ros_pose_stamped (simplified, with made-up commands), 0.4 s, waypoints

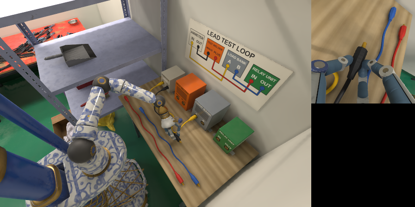R 509 -96 859, 1 -65 -76, -100 -2 1, 10, tips 0 -30 145, 5 2 147, -4 2 147. Base. Camera 247 -379 1708, 29 54 -79, 85 -52 -5
pose: {position: {x: 0.5093, y: -0.0963, z: 0.8594}, orientation: {x: 0.670, y: -0.657, z: 0.244, w: 0.245}}
gripper: {position: 0.0104}
thumb: {thumb_x: 0.0000, thumb_y: -0.0298, thumb_z: 0.1453}
index: {index_x: 0.0048, index_y: 0.0016, index_z: 0.1472}
middle: {middle_x: -0.0043, middle_y: 0.0015, middle_z: 0.1469}
base: {forward: 0.0000, left: 0.0000, turn_left: 0.000}

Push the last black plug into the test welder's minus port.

pose: {position: {x: 0.5211, y: -0.0652, z: 0.8741}, orientation: {x: 0.719, y: -0.603, z: 0.262, w: 0.226}}
gripper: {position: 0.0426}
thumb: {thumb_x: 0.0000, thumb_y: 0.0040, thumb_z: 0.1272}
index: {index_x: -0.0361, index_y: -0.0206, index_z: 0.1002}
middle: {middle_x: 0.0364, middle_y: -0.0207, middle_z: 0.1000}
base: {forward: 0.0002, left: 0.0000, turn_left: 0.000}
